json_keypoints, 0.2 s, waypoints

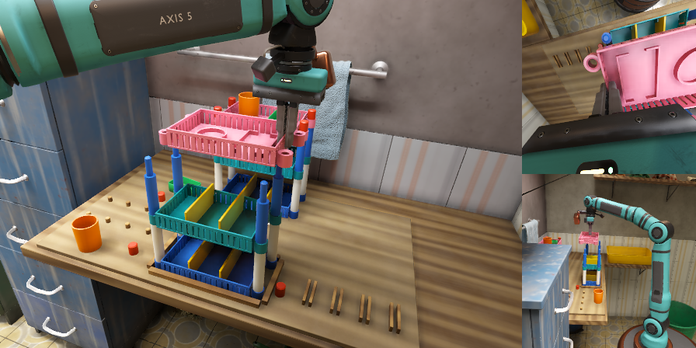R 606 -256 329, 0 -1 -100, -24 97 -1, 2. Camera 111 -514 563, 75 46 -48, 55 -84 5
{"arm": {"points": [605.4, -255.4, 449.4, 608.4, -267.0, 329.4, 603.0, -245.2, 329.3]}}

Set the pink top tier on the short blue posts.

{"arm": {"points": [575.5, -239.8, 439.0, 577.8, -249.3, 319.0, 573.0, -229.9, 319.1]}}
